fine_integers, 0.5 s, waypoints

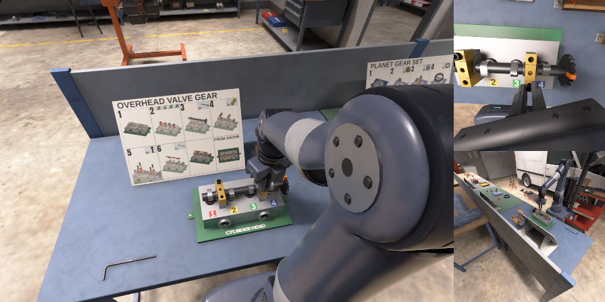R 361 -42 142, 0 0 -100, 34 -94 0, 11. Base. Head -11 46. Camera 19 137 666, 68 -14 -72, -20 -98 0
36058,-4155,14216,30949,5347,65,1150,0,0,0,-1997,8010

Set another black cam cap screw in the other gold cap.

36083,-4122,14094,28527,-13136,46,0,-3,-7,0,-2001,8010
